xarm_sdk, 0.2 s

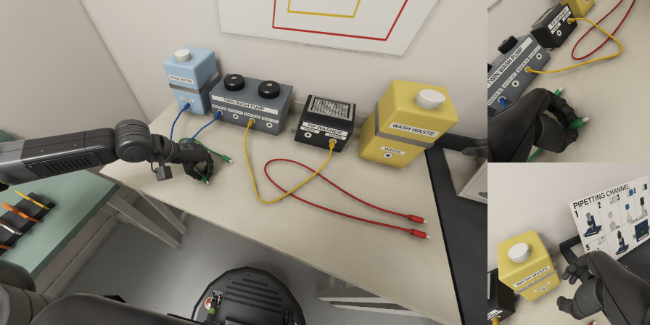R 441 -373 212, 50 42 -76, 52 -85 -13, 28, tips 15 25 125, 24 68 125, 6 69 125, -10 40 66, -22 39 59. L 405 212 14, -5 -5 -100, -74 68 0, 8, tips 15 -34 124, 24 -58 125, 5 -55 124, -10 -40 60, -21 -40 54. Base. Head 12 46. Camera 133 15 482, 58 14 -80, 20 -98 -3
right.set_servo_cartesian([441.4, -373.1, 211.6, -170.6, -39.5, 25.5])
right.set_gripper_position(251)
right.move_thumb(15.1, 25.2, 124.8)
right.move_index(24.0, 68.4, 125.4)
right.move_middle(6.1, 68.8, 125.3)
right.move_ring(-10.2, 40.2, 66.1)
right.move_little(-21.7, 39.5, 59.4)
left.set_servo_cartesian([405.0, 211.8, 14.4, -179.8, -4.1, -132.6])
left.set_gripper_position(68)
left.move_thumb(14.7, -33.8, 124.3)
left.move_index(24.5, -58.2, 125.4)
left.move_middle(5.0, -54.9, 124.5)
left.move_ring(-9.7, -40.0, 59.9)
left.move_little(-21.0, -39.9, 54.2)
base.move(0.0, 0.0, 0.0)
head.move(11.5, 45.9)

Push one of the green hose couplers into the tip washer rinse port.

right.set_servo_cartesian([441.8, -373.1, 211.5, -170.6, -39.4, 25.5])
right.move_thumb(14.9, 25.3, 124.8)
right.move_index(24.2, 68.8, 125.5)
right.move_middle(5.9, 68.6, 125.0)
right.move_ring(-10.3, 40.4, 65.4)
right.move_little(-20.9, 39.5, 58.7)
left.set_servo_cartesian([405.5, 212.6, 14.5, -179.9, -4.1, -132.6])
left.set_gripper_position(0)
left.move_thumb(18.6, -62.8, 112.3)
left.move_index(21.2, -43.3, 119.4)
left.move_middle(5.0, -43.1, 118.6)
left.move_ring(-9.8, -40.1, 58.8)
left.move_little(-20.9, -40.3, 52.5)
